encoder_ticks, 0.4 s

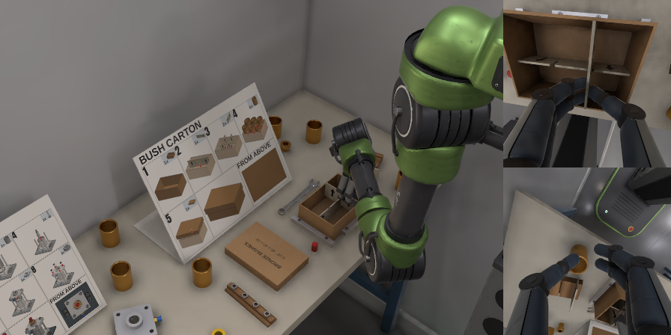R joints -13 -38 134 -37 -80 -113, 262 -246 112, 0 0 -100, -61 80 0, 20, tips 0 -19 145, 12 18 147, -12 18 147. L joints -39 -3 102 25 -79 129, 363 -49 67, -1 13 -99, 1 -99 -13, 0, tips 0 8 144, 12 -7 146, -12 -7 146. Torso joints 752. Base. Camera -241 997 1249, 50 -54 -68, -73 -69 2
1897,1614,3576,1628,1141,766,20,0,-19,145,12,18,147,-12,18,147,1606,2016,3213,2334,1153,3518,0,0,8,144,12,-7,146,-12,-7,146,752,0,0,2048

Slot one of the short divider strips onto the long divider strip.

1897,1614,3576,1628,1141,766,20,0,-19,145,12,18,146,-12,18,147,1606,2014,3179,2338,1187,3502,0,0,-6,137,12,5,141,-12,5,141,752,0,0,2048
